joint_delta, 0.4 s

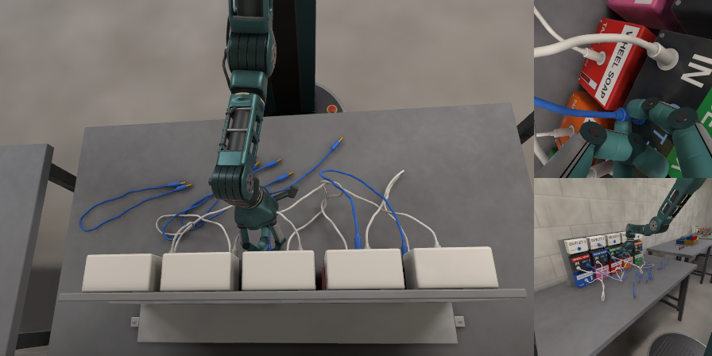R joints 8 32 61 10 -96 -9, 638 -27 927, 63 15 -77, 78 -9 62, 21, tips 0 29 106, 12 7 152, -11 6 152. Torso joints 805. Base. Camera 769 67 1799, -33 -10 -94, 1 99 -11

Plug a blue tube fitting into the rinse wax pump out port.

R499514474500514498497t500500500i479488486m521488486 B500500500
